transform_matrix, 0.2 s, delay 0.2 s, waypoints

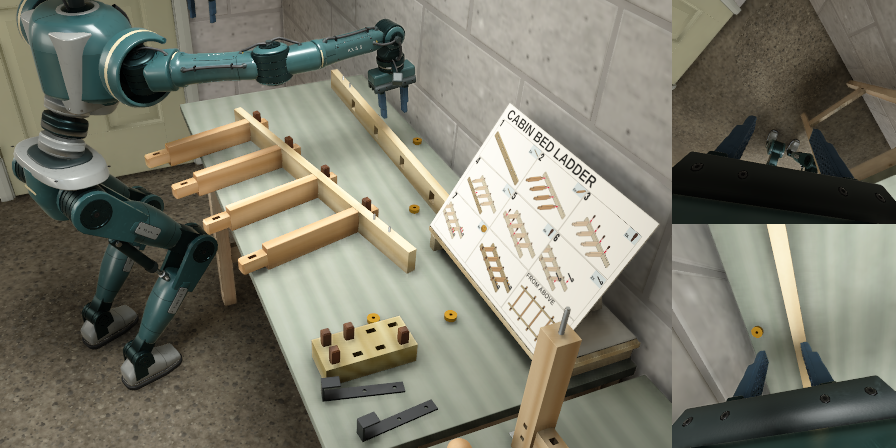R 540 -585 111, 11 -5 -99, -90 41 -12, 46. L 585 292 114, -4 -1 -100, 23 -97 0, 75. Base. Camera -713 -1615 964, 57 56 -60, 70 -71 0
right matrix: -0.417 -0.902 0.112 0.540 -0.909 0.414 -0.049 -0.585 -0.003 -0.122 -0.992 0.111; gripper: 0.046
left matrix: 0.972 0.231 -0.041 0.585 0.231 -0.973 -0.010 0.292 -0.042 0.000 -0.999 0.114; gripper: 0.075
base: 0.000 0.000 0.000

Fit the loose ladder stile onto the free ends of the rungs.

right matrix: -0.407 -0.906 0.113 0.522 -0.913 0.404 -0.051 -0.581 0.001 -0.124 -0.992 0.077
left matrix: 0.974 0.224 -0.043 0.585 0.224 -0.974 -0.006 0.292 -0.044 -0.004 -0.999 0.114
